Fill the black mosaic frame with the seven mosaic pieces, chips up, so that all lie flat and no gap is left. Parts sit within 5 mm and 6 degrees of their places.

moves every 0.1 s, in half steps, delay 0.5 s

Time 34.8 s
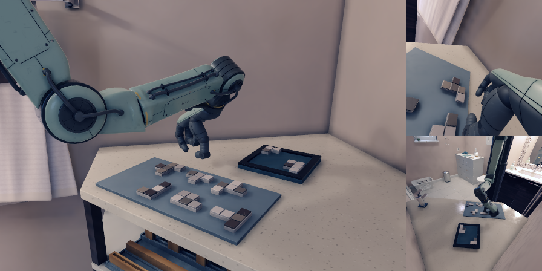C518 R487580445501600500435501576029t521523629i522590631m508552589r487548580e442532374

R498506499
hold
hold
hold
R502508501
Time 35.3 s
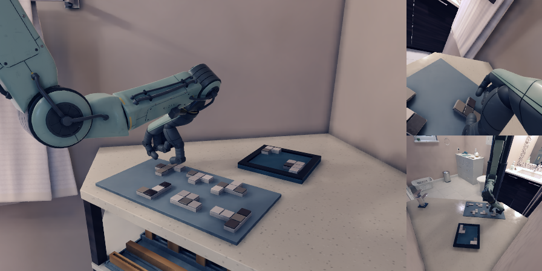C518 R473585445501600500418501558029t521523629i522590631m508552589r487548580e438533374

R502516501
R500518500
R500516500t500501500i500499499
Rt501505500i501496499
hold
R500498500t500498500i500495500
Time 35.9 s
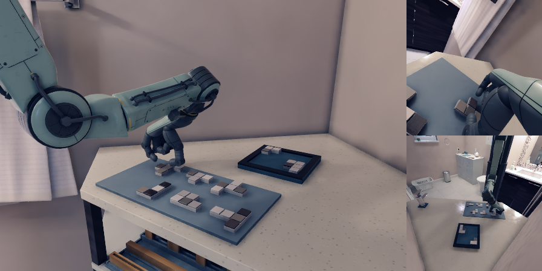C518 R473587445500600500418501558029t521523629i522590631m508552589r487548580e438533374

Rt500503499i500497499m500500499r500500499
Rt501508498i501494498m500500497r500500497
Rt501513497i501491497m500500496r500500496
Rm500500496r500500496
R500498500t501512496i502489496m500500496r500500497
